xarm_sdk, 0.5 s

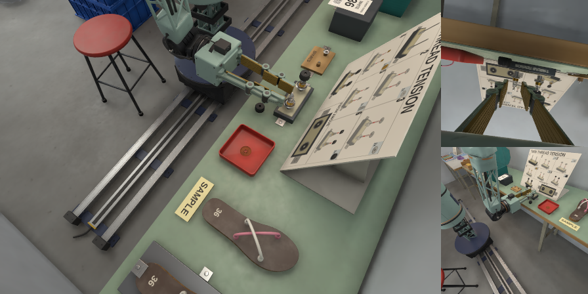R 638 -514 831, 100 -3 -6, 2 100 -4, 39. Camera 792 -947 1381, -31 34 -89, 82 56 -7
arm.set_servo_cartesian([637.6, -513.7, 830.6, -142.7, 85.8, -144.1])
arm.set_gripper_position(191)

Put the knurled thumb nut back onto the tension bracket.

arm.set_servo_cartesian([621.3, -516.2, 835.9, -136.5, 62.0, -138.4])
arm.set_gripper_position(192)
